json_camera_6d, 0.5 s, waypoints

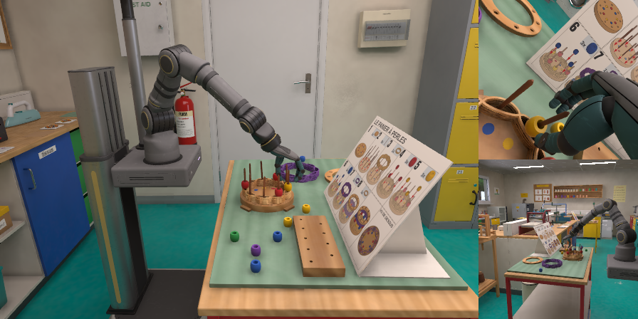R 153 57 1006, 4 94 33, 99 -1 -10, 34, tips 13 16 105, 20 63 106, 6 63 106. Base. Camera 495, -3 -94 -33
{"arm": {"position": [0.153, 0.057, 1.006], "rotation": [0.095, -0.336, 0.937, 0.995, -0.006, -0.103], "gripper": 0.034, "thumb": [0.013, 0.016, 0.105], "index": [0.020, 0.063, 0.106], "middle": [0.006, 0.063, 0.106]}, "base": [0.000, 0.000, 0.000]}

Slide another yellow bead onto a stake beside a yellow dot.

{"arm": {"position": [0.159, 0.008, 0.980], "rotation": [0.347, -0.321, 0.881, 0.937, 0.086, -0.338], "gripper": 0.036, "thumb": [0.013, 0.015, 0.105], "index": [0.020, 0.064, 0.106], "middle": [0.006, 0.064, 0.106]}, "base": [0.000, 0.000, 0.000]}
